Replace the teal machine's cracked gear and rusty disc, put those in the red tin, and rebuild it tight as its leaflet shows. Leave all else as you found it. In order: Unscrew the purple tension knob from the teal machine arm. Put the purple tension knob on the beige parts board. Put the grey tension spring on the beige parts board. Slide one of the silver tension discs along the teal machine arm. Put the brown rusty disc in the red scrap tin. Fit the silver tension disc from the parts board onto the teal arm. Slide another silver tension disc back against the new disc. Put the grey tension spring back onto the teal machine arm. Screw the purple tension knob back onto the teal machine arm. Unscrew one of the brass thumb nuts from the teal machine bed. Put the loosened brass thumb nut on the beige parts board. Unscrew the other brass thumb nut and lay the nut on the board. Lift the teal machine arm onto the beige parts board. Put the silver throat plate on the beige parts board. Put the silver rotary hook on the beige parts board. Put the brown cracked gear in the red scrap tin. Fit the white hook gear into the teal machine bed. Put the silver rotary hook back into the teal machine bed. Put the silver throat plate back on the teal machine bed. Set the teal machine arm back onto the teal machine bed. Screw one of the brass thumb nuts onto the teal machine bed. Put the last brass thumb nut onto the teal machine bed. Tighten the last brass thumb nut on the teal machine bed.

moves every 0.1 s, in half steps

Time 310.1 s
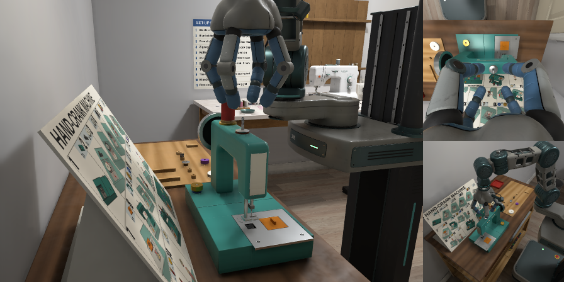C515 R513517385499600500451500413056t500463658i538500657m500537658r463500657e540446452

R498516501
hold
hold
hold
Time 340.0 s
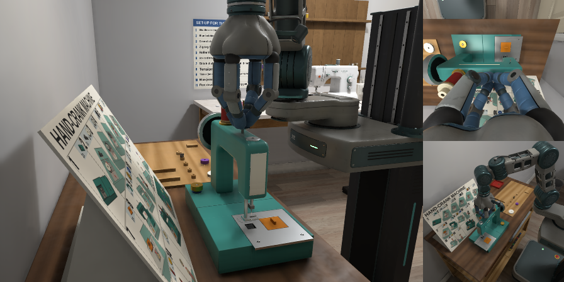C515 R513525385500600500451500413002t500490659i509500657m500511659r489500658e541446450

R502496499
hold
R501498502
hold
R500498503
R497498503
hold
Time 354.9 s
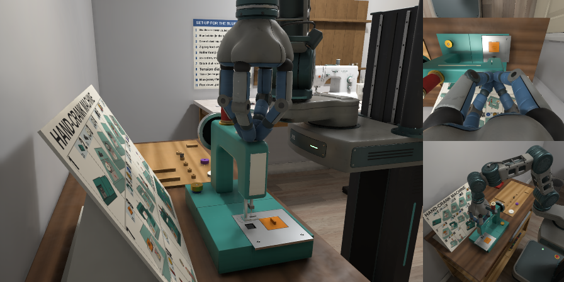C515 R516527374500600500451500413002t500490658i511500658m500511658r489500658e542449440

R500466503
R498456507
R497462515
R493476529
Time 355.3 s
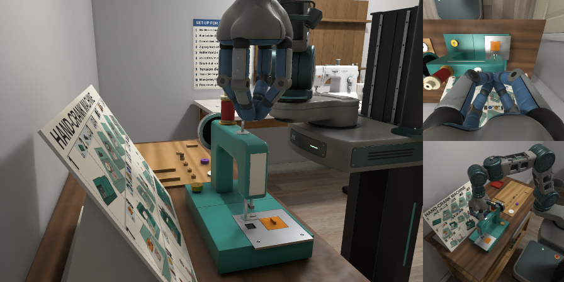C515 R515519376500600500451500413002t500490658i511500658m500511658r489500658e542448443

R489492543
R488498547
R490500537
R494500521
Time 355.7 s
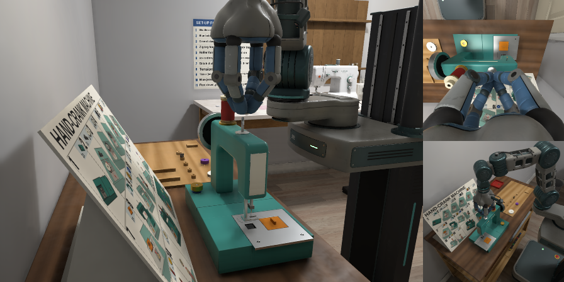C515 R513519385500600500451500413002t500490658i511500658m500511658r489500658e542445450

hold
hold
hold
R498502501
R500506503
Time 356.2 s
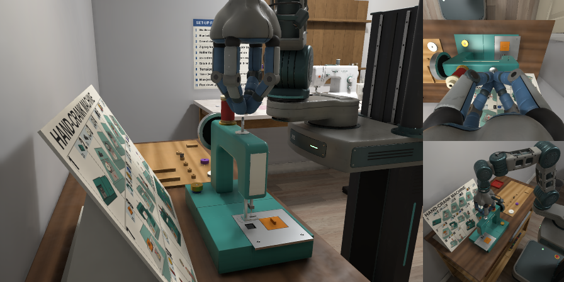C515 R513519385500600500451500413002t500490658i511500658m500511658r489500658e542445451

R501510502
R500512500
R500512500
R500512500
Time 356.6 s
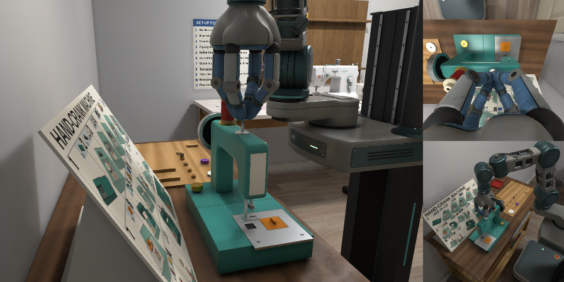C515 R513522386500600500451500413002t500490658i511500658m500511658r489500658e542445451

R500510500
R500510500
R501512502
R501512502
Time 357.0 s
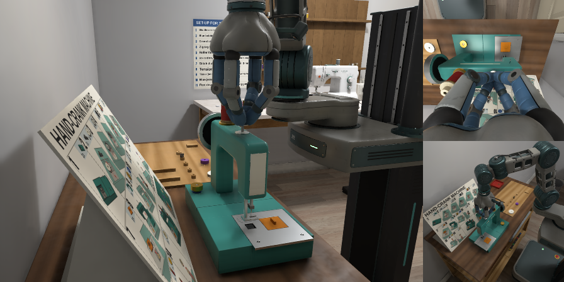C515 R513524386500600500451500413002t500490658i511500658m500511658r489500658e542446450

R500512500
R500512500
R500510500
R500506500
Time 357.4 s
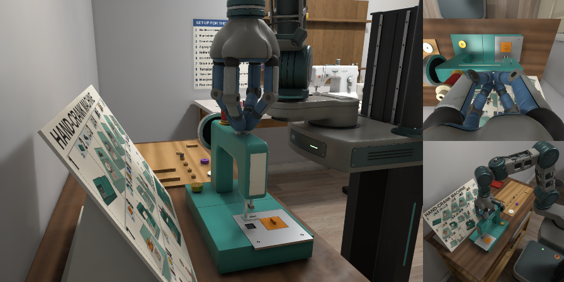C515 R513527386500600500451500413002t500490658i511500658m500511658r489500658e542446450

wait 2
Rr513500493
Rt500505496i493500495m500492494r507500495
Rt500494499i504500498m500504498r495500499
Rt500486500i512500499m500512499r487500500
Rt500485500i514500500m500514500r486500500
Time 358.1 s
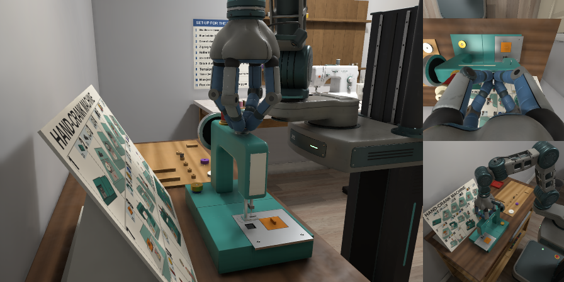C515 R513527386500600500451500413017t500482658i517500657m500517657r482500657e542446450

Ri511500501r489500501
Rt500496500i505500501m500505501r495500501
Rr499500500
hold
Rt500501500
R500498500
R501480502
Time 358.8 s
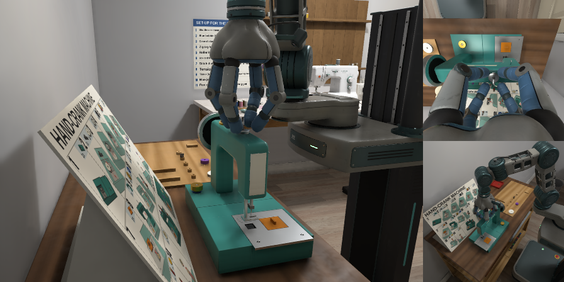C515 R513527386500600500451500413031t500475658i525500658m500525658r476500657e542446450

R498458501
R490438501
R476428499t500494500i505500500m500505500r494500501
R445440500t500487500i513500500m500513500r487500501
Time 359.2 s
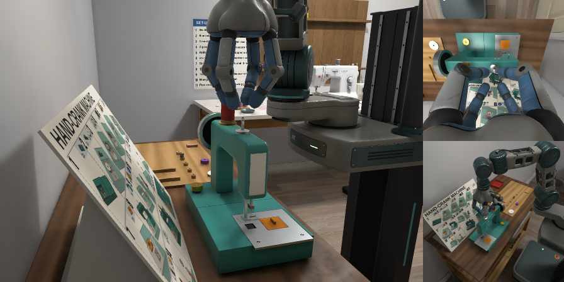C515 R511515386500600500451500413032t500475658i526500658m500525658r475500657e542445451

R419462506i512500500r488500500
R413484527
R419498553
R428508576
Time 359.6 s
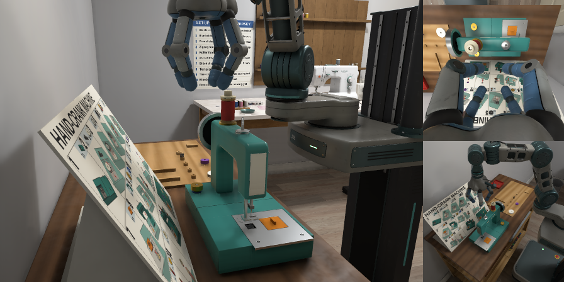C515 R494510391500600500451500413055t500463658i537500658m500537658r463500657e535447450

R435516587r499500500
R444522592
R453526593
R468534595
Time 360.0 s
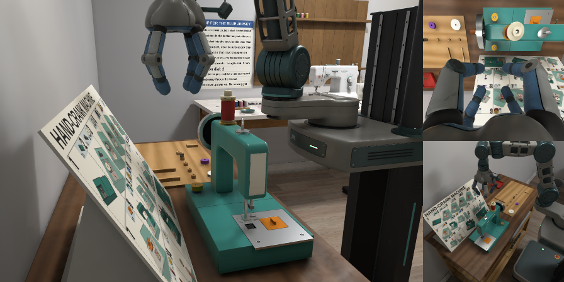C515 R482514410500600500451500413056t500463658i537500658m500538658r463500657e533446462

R479540596
R490546597
R493548597
R496550598e509494560
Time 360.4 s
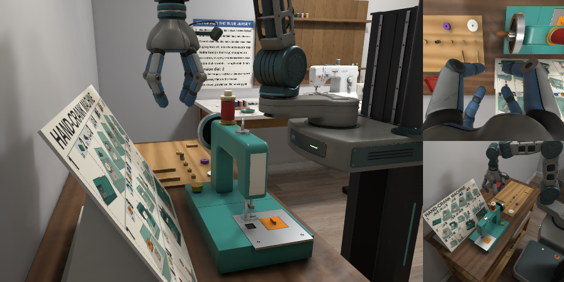C515 R479524431500600500451500413056t500463658i538500658m500538658r463500657e535444475

R497550599
R496550600
R496550598
R496550598
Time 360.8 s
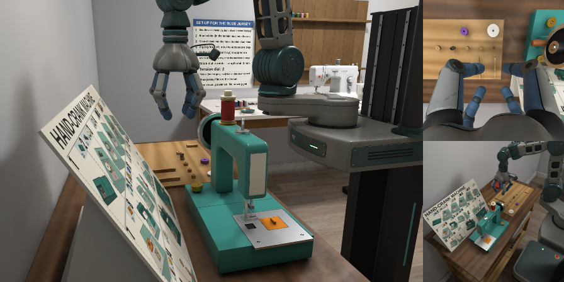C515 R479533449500600500451500413056t500463658i538500658m500538658r463500657e537443486

R495550599
R495550599
R496550598
R496550598
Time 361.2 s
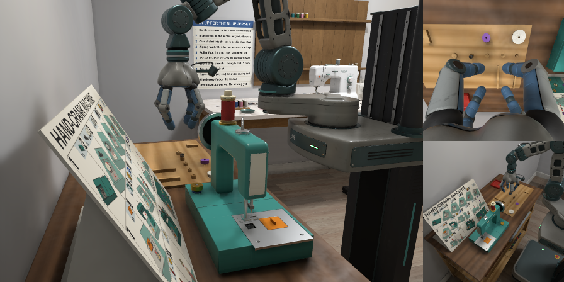C515 R478546473500600500451500413056t500463658i538500658m500538658r463500657e536443494

R496550595
R498554575
R499558551
R499556524
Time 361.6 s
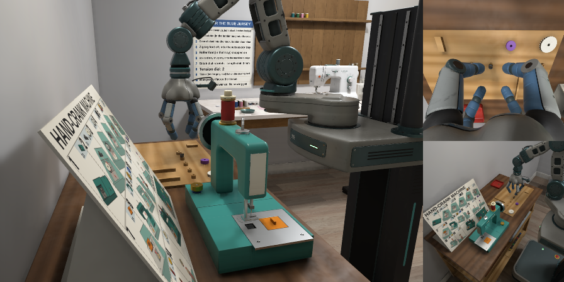C515 R477556488500600500451500413056t500463658i538500658m500538658r463500657e531445500

R499546508
R500526500
hold
R502500499
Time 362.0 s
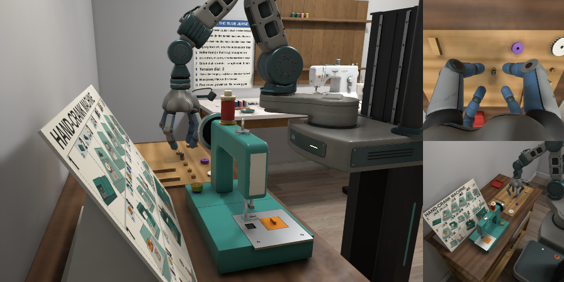C515 R477564490500600500451500413056t500463658i538500658m500538658r463500657e526447499

hold
R499502498t500506500i493500500m500493500r506500500
R499512498t500512500i487500500m500487500r512500500
R500524500t500512500r512500500
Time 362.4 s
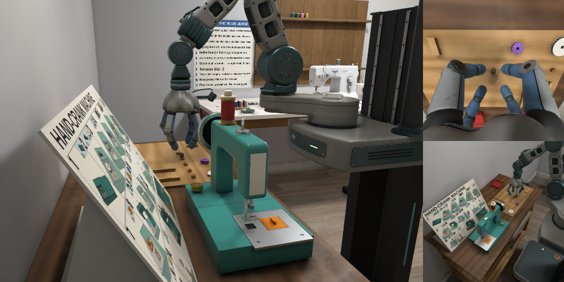C515 R477565490500600500451500413045t500468658i532500658m500532658r467500658e526447499

R500532500t500503499i494500498m500493498r506500498
R498532501t500503500i497500500m500497500r504500500
R500528500t500503499i495500498m500495498r504500499
R500522500t500502501i499500501m500499501r501500501
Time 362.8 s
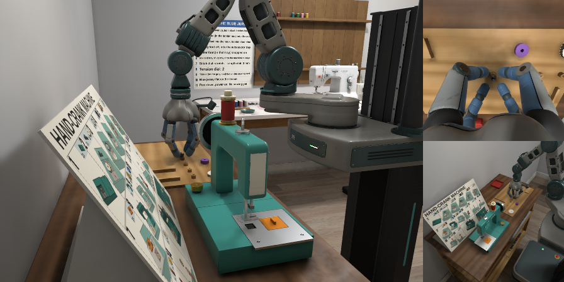C515 R477571490500600500451500413031t500475657i525500657m500525657r475500657e521449498

R500512500t500502499i496500499m500495499r503500499
Rt500499501i501500501m500501501r499500501
hold
Rt500504501i496500501m500496501r503500501
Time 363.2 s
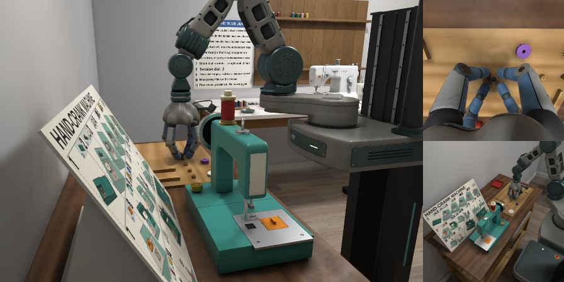C515 R477573490500600500451500413029t500475658i524500657m500523658r476500658e520450498

Rt500506500m500495500r505500500
Rt500506500i495500500m500494500r505500500
Rt500506500i494500500m500494500r506500500
Rt500506500i494500500m500494500r505500500
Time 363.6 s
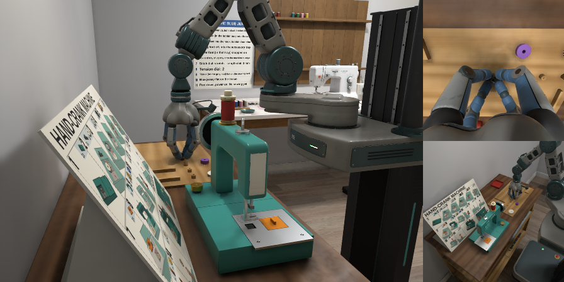C515 R477573490500600500451500413014t500483658i517500658m500516658r482500658e520450498

Rt500506500i494500500m500494500r505500500
Rt500506500i494500500m500494500r506500500
Rt500501499i494500499m500499499r505500500
Rt500504498i497500498m500496498r502500499
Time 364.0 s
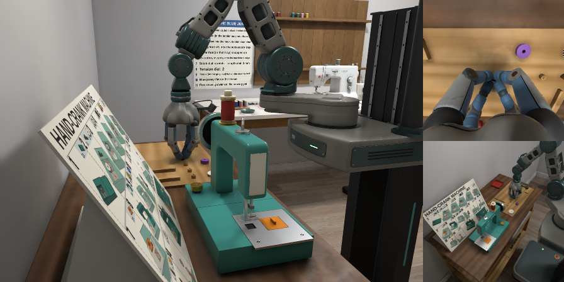C515 R477573490500600500451500413010t500486659i513500659m500514659r485500659e520450498

Rt500507496i492500495m500491495r507500496
Rt500509496i489500494m500487494r510500494
Rt500508496
Ri490500495
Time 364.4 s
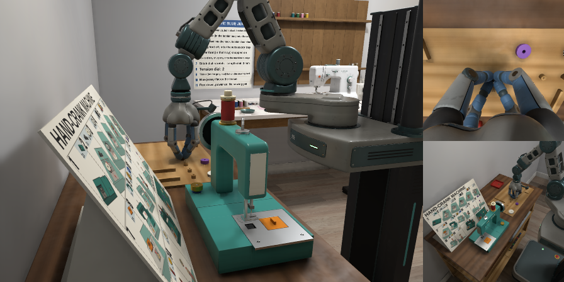C515 R477573490500600500451500413007t500487658i513500658m500513658r486500658e520450498

Rm500489494
hold
hold
R500480500
